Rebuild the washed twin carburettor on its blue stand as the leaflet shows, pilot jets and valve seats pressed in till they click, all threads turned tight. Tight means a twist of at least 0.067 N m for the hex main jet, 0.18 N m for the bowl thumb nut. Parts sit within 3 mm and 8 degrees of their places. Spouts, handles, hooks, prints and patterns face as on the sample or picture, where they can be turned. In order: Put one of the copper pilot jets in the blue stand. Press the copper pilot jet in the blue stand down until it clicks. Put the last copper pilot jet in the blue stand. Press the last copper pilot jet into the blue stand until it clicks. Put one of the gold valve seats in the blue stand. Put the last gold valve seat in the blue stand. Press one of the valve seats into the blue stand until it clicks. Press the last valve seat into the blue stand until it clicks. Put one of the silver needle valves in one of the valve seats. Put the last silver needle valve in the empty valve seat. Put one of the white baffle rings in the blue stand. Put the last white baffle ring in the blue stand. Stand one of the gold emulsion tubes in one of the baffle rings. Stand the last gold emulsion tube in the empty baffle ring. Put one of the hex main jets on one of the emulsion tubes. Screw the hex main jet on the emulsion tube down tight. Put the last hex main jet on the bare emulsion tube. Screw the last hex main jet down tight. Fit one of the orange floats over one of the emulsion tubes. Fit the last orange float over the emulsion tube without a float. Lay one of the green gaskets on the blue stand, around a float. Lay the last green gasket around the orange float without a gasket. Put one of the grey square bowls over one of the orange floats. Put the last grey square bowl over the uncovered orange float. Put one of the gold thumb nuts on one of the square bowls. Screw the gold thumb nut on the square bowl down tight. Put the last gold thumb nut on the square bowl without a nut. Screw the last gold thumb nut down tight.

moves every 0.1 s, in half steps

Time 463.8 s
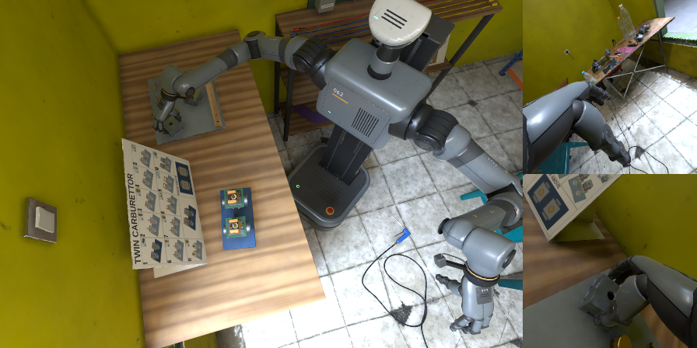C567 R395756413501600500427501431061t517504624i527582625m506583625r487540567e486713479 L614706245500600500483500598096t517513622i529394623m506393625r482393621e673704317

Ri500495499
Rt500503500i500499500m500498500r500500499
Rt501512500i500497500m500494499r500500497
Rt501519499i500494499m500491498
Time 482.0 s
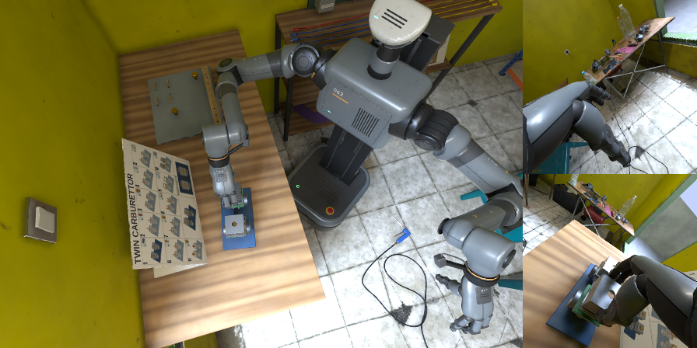C567 R468727328501600499512499401056t517509624i527582624m506583625r486543556e463707438 L614706245500600500483500598096t517513622i529394623m506393625r482393621e673704318

R501504501
R501508501497500500500
R501508501
R500508500
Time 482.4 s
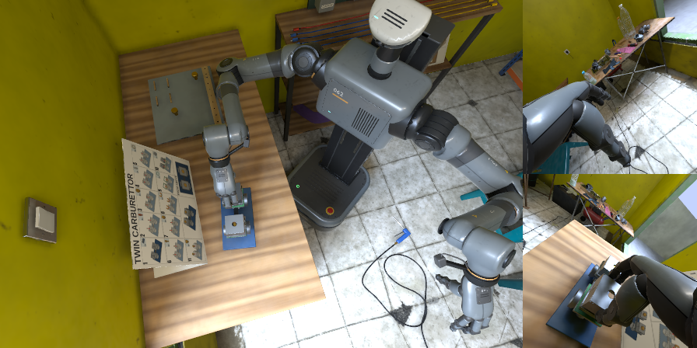C567 R468729328501600498512498401056t517509624i527582624m506583625r486543556e463707439 L614706245500600500483500598096t517513622i529394623m506393625r482393621e673704318

R500508500
R500508500
R500506500
R500506500
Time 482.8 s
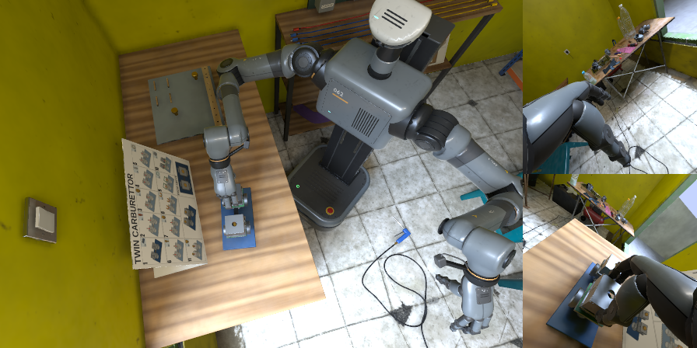C567 R468730328501600498512498401056t517509624i527582624m506583625r486543556e463708439 L614706245500600500483500598096t517513622i529394623m506393625r482393621e673704318

R501508501
R501508501
R500508500
R500508500
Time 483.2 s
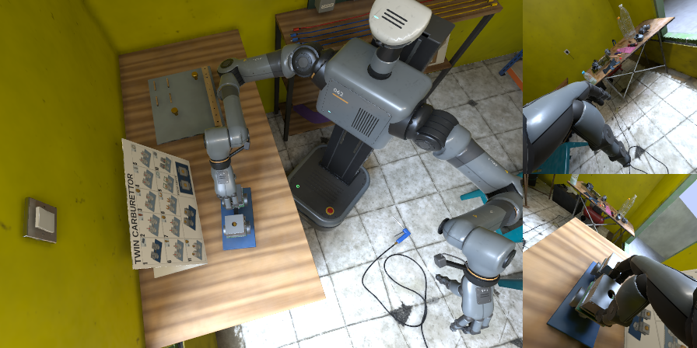C567 R468732328501600498512498401056t517509624i527582624m506583625r486543556e464709439 L614706245500600500483500598096t517513622i529394623m506393625r482393621e673704318

R500510500
R500510500
R500510500
R500508500
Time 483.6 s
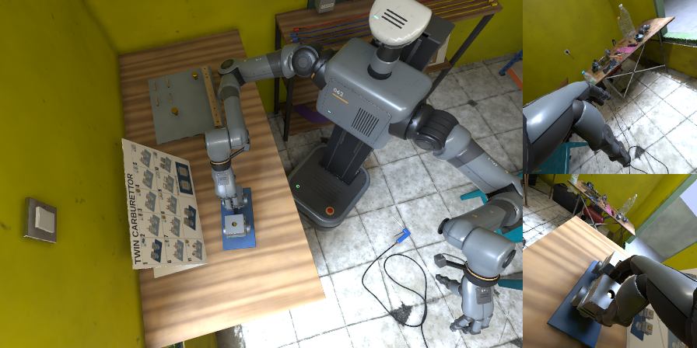C567 R468735328501600498512498401056t517509624i527582624m506583625r486543556e464710440 L614706245500600500483500598096t517513622i529394623m506393625r482393621e673704318

R500504500
hold
R500500503
hold
